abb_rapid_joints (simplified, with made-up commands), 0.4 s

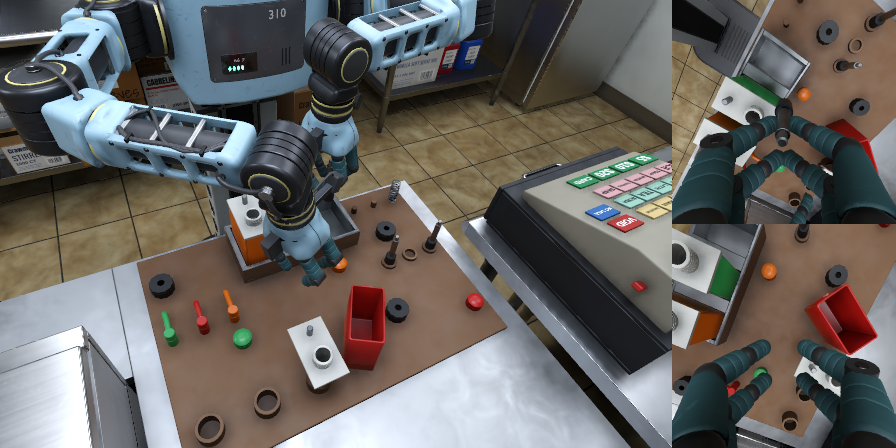R joints 96 27 -89 74 104 -89 24, 541 -91 199, -6 19 -98, 91 41 2, 24, tips 19 -20 131, 19 20 131, -19 20 131, -19 -20 131. L joints 108 17 -94 95 -72 91 110, 420 0 230, -2 1 -100, 84 54 -1, 6, tips 19 10 130, 19 -12 131, -19 -6 128, -19 5 128. Torso joints 690. Base. Camera 862 -257 703, -55 36 -75, 46 88 9
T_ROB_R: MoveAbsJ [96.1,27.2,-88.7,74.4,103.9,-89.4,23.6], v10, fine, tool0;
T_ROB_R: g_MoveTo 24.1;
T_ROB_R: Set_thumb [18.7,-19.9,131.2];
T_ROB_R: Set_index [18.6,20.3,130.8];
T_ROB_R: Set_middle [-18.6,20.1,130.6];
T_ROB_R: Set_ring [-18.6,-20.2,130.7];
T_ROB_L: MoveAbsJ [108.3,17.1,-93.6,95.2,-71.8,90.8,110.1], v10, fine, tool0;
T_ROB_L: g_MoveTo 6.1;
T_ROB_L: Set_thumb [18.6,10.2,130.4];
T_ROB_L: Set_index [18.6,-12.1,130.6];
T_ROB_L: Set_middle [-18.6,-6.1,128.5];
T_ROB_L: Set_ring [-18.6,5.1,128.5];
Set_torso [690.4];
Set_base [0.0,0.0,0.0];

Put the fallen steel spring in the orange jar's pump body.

T_ROB_R: MoveAbsJ [95.2,20.6,-90.1,64.8,101.7,-91.2,15.0], v100, fine, tool0;
T_ROB_R: Set_thumb [18.7,-20.1,131.3];
T_ROB_R: Set_index [18.6,20.7,130.9];
T_ROB_R: Set_middle [-18.6,21.1,130.7];
T_ROB_R: Set_ring [-18.6,-20.3,130.6];
T_ROB_L: MoveAbsJ [108.2,13.3,-92.7,94.1,-71.4,90.3,110.2], v80, fine, tool0;
T_ROB_L: g_MoveTo 0.0;
T_ROB_L: Set_thumb [18.6,0.3,126.4];
T_ROB_L: Set_index [18.6,7.9,120.6];
T_ROB_L: Set_middle [-18.6,5.8,122.5];
T_ROB_L: Set_ring [-18.6,-6.9,122.4];
Set_base [0.0,-0.1,0.0];
